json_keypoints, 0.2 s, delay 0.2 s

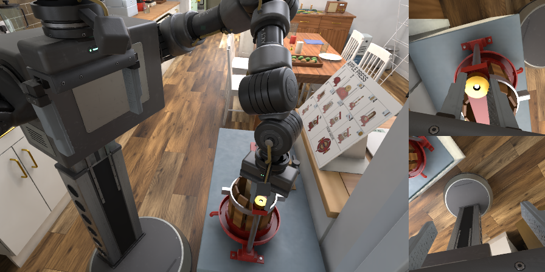R 341 -183 1316, 0 0 -100, 0 -100 0, 110. L 536 38 1039, 0 0 -100, -100 5 0, 27. Base. Camera 607 -345 1502, -42 68 -60, 85 53 1
{"right": {"points": [340.8, -183.6, 1435.9, 341.0, -118.3, 1316.1, 341.0, -248.3, 1315.8]}, "left": {"points": [536.0, 38.4, 1158.8, 512.4, 39.7, 1038.8, 559.2, 37.1, 1038.7]}, "base": [0.0, 0.0, 0.000]}

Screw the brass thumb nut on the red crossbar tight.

{"right": {"points": [341.0, -183.6, 1435.9, 341.1, -118.3, 1316.1, 341.1, -248.3, 1315.7]}, "left": {"points": [536.2, 38.6, 1158.5, 507.0, 39.6, 1038.5, 564.9, 37.4, 1038.4]}, "base": [0.1, 0.0, 0.000]}
